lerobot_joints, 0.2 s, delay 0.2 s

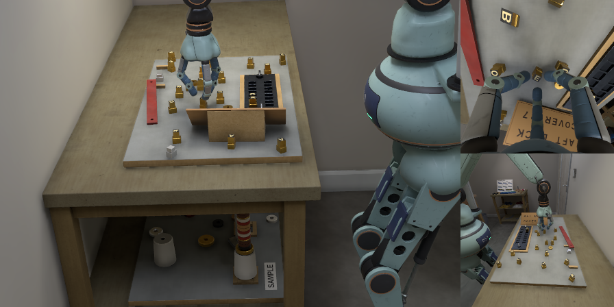R joints -5 37 99 -1 39 -164, 515 43 65, 1 0 -100, -98 18 -1, 28, tips 0 -22 147, 19 11 147, -19 11 147. Torso joints 316. Base. Camera 390 1538 722, 4 -87 -49, -100 -2 -4
{"j1.pos": -4.7, "j2.pos": 36.8, "j3.pos": 99.5, "j4.pos": -0.6, "j5.pos": 38.7, "j6.pos": -164.4, "grip.pos": 20, "thumb_x.pos": 0.0, "thumb_y.pos": -22.1, "thumb_z.pos": 146.8, "index_x.pos": 19.3, "index_y.pos": 10.8, "index_z.pos": 146.8, "middle_x.pos": -18.8, "middle_y.pos": 11.1, "middle_z.pos": 146.9, "t1.pos": 315.9, "forward.pos": 0.0, "left.pos": 0.0, "turn_left.pos": 0.0}

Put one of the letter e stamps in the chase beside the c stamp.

{"j1.pos": -4.7, "j2.pos": 38.6, "j3.pos": 99.5, "j4.pos": -0.6, "j5.pos": 36.8, "j6.pos": -164.3, "grip.pos": 13, "thumb_x.pos": 0.0, "thumb_y.pos": -17.1, "thumb_z.pos": 146.8, "index_x.pos": 14.3, "index_y.pos": 7.8, "index_z.pos": 146.8, "middle_x.pos": -13.8, "middle_y.pos": 8.1, "middle_z.pos": 146.9, "t1.pos": 316.0, "forward.pos": -0.2, "left.pos": 0.2, "turn_left.pos": 0.0}
